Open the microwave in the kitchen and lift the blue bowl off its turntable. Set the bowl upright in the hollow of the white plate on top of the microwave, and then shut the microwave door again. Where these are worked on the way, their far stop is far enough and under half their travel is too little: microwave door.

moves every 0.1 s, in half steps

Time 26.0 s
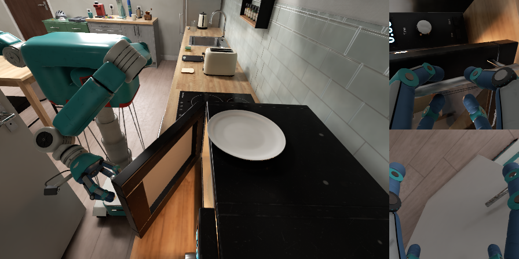C540 R222563382500600500600500502126t500427623i572500623m500572623r428500623e238525451 L454605313582540458443565450034t500524623i524500623m500476623r476500623e451547381

L470444524505502509500
L475432523506502513500
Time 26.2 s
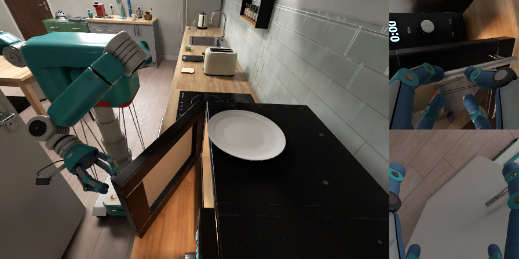C540 R222563382500600500600500502126t500427623i572500623m500572623r428500623e238525451 L451599315580544458440563451034t500524623i524500623m500476623r476500623e452542383

L482424522508502517500
L499412521511504520500
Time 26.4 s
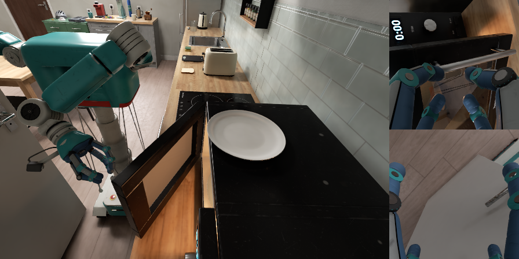C540 R222563382500600500600500502126t500427623i572500623m500572623r428500623e238525451 L449591318576551459435561454034t500524623i524500623m500476623r476500623e454536386

L521404519512504524500
L547406516513502526500
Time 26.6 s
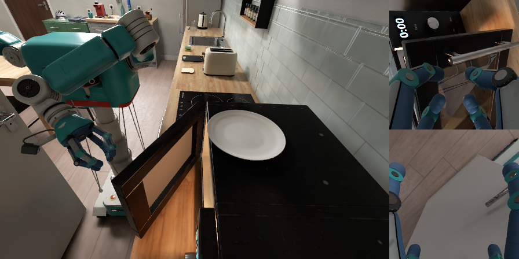C540 R222563382500600500600500502126t500427623i572500623m500572623r428500623e238525451 L452581320570559460429556458034t500524623i524500623m500476623r476500623e460530390

L567414513512502524500
L584424509512500524500
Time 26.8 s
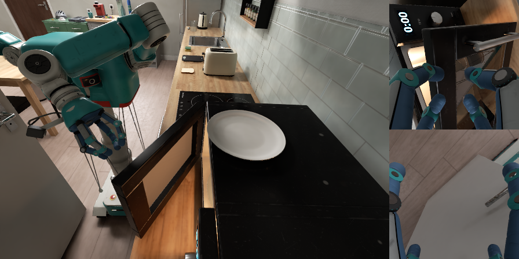C540 R222563382500600500600500502126t500427623i572500623m500572623r428500623e238525451 L460573321564567463424551461034t500524623i524500623m500476623r476500623e468526395

L595436506512500524500
L602450502512498524500
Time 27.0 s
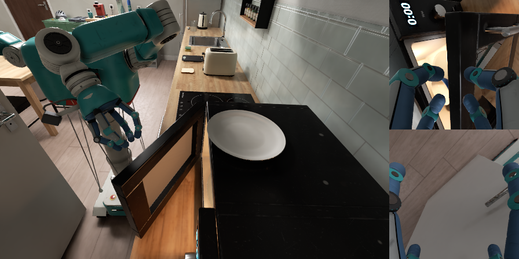C540 R222563382500600500600500502126t500427623i572500623m500572623r428500623e238525451 L471567322557574466419546463034t500524623i524500623m500476623r476500623e475525400

L608466500512498524500e549504532
L604488498510498525500e542512523
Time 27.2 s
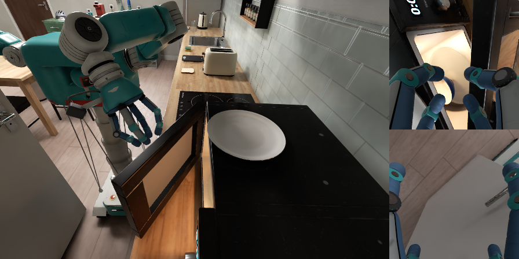C540 R222563382500600500600500502126t500427623i572500623m500572623r428500623e238525451 L482564322550581470415539464034t500524623i524500623m500476623r476500623e481525404

L598506498509498524500
L580526500509498521500
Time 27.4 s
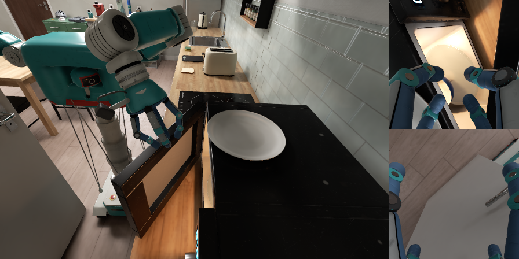C540 R222563382500600500600500502126t500427623i572500623m500572623r428500623e238525451 L492566322543586473412533465034t500524623i524500623m500476623r476500623e485527405

L561540502507498518500
L538542505504498515500
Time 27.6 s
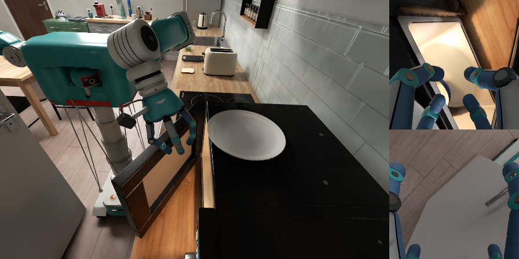C540 R222563382500600500600500502126t500427623i572500623m500572623r428500623e238525451 L498571322537589476411528465034t500524623i524500623m500476623r476500623e487530406

L523540510503498510500
L512540511502498506500
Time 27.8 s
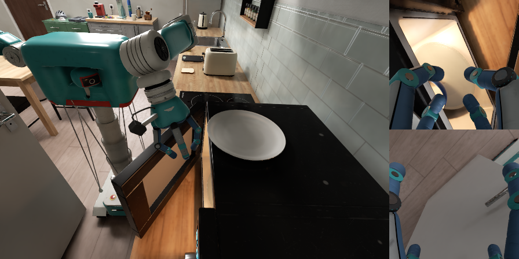C540 R222563382500600500600500502126t500427623i572500623m500572623r428500623e238525451 L500576323535591477410525465034t500524623i524500623m500476623r476500623e490533406

L507540515502498506500
L503536516
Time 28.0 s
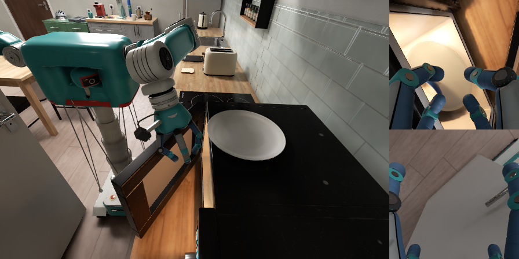C540 R222563382500600500600500502126t500427623i572500623m500572623r428500623e238525451 L500581324533592478410524464034t500524623i524500623m500476623r476500623e491534407

L497530515503500503500
L487518516502500499500
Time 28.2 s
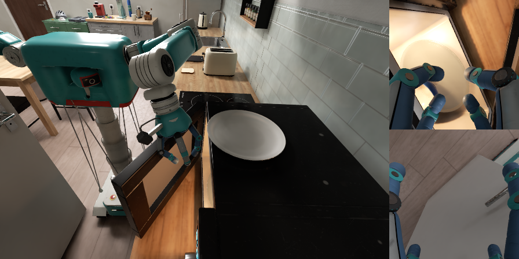C540 R222563382500600500600500502126t500427623i572500623m500572623r428500623e238525451 L500584326532592479410524464034t500524623i524500623m500476623r476500623e493535408

L474506519500500497500
L460498527501500494500
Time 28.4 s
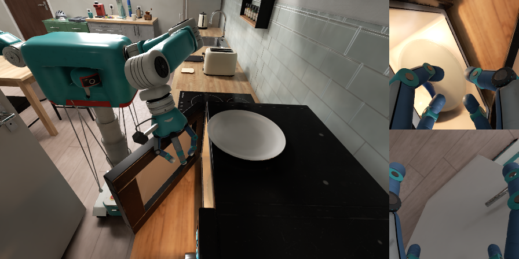C540 R222563382500600500600500502126t500427623i572500623m500572623r428500623e238525451 L497584327534592478410525464034t500524623i524500623m500476623r476500623e494535409

L449496536501500492500
L443498547500500490500
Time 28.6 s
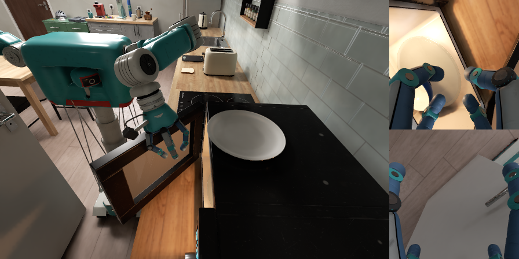C540 R222563382500600500600500502126t500427623i572500623m500572623r428500623e238525451 L491584331537590479411528465034t500524623i524500623m500476623r476500623e494533411

L440498556501500489500e499476518
L441498563503500487500
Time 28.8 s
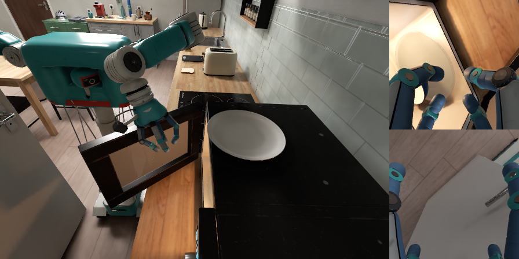C540 R222563382500600500600500502126t500427623i572500623m500572623r428500623e238525451 L484584337541589479412532465034t500524623i524500623m500476623r476500623e494531413

L445496568504500489500
L454498573504498489500
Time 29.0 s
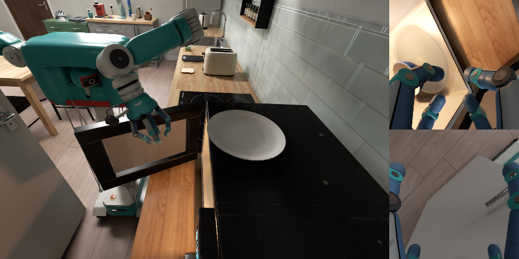C540 R222563382500600500600500502126t500427623i572500623m500572623r428500623e238525451 L478584345545587480414536465034t500524623i524500623m500476623r476500623e494529414

L462498574506498488500
L471498572506498488500
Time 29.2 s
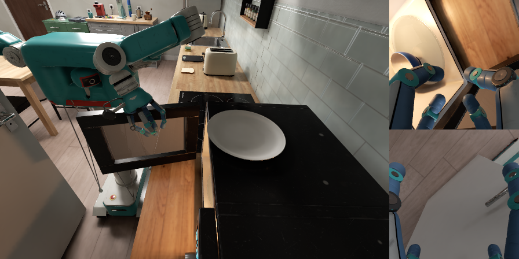C540 R222563382500600500600500502126t500427623i572500623m500572623r428500623e238525451 L475584353549585482416541465034t500524623i524500623m500476623r476500623e495528416

L480498568505500491500
L489498560504500492500
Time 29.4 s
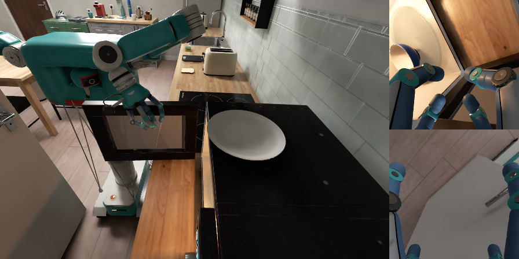C540 R222563382500600500600500502126t500427623i572500623m500572623r428500623e238525451 L473584359552584483417545466034t500524623i524500623m500476623r476500623e495527418

L495498551505498493500
L499498540505498493500
